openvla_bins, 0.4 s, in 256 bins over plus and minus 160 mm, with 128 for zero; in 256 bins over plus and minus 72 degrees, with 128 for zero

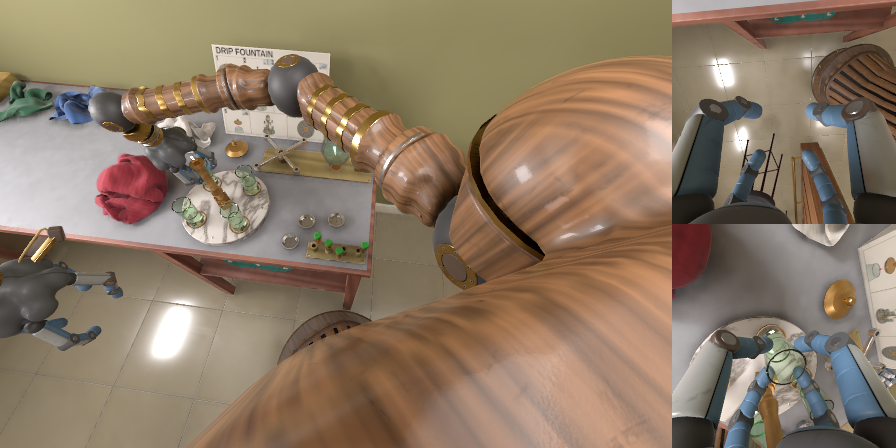R -448 -187 825, 15 21 97, 98 -16 -12, 49, tips 0 -35 178, 33 0 179, 0 34 178, -35 -1 179. L -533 178 534, 0 47 88, 83 -49 26, 90, tips 0 55 179, 55 0 179, 0 -55 179, -55 0 179. Base. Camera 1608, 0 -47 -88

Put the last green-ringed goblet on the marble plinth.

128 132 137 126 127 128 45 128 128 128 128 128 128 128 128 128 128 127 127 128 128 128 128 128 128 117 128 128 128 128 128 128 128 128 128 128 128 128 128 128 128
